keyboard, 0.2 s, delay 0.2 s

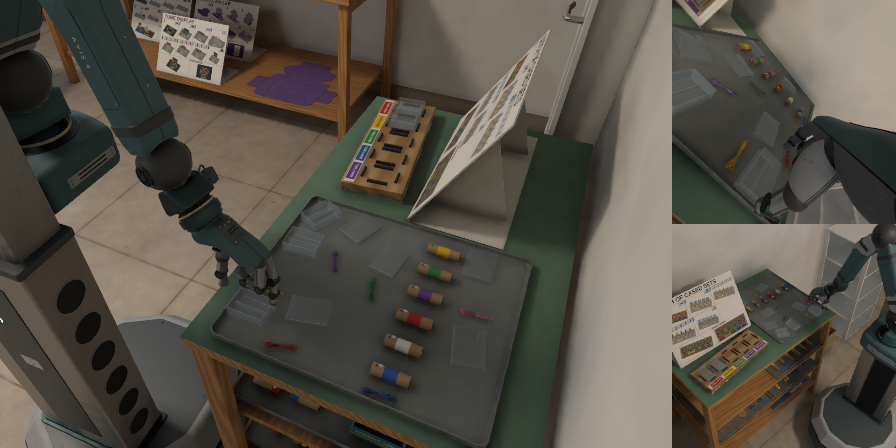R -140 631 530, -4 99 -10, 91 0 -42, 52, tips 15 1 124, 15 92 126, 6 43 74. Base. Camera 694, 0 68 73, 100 0 0

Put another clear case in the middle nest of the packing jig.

> d1 f12
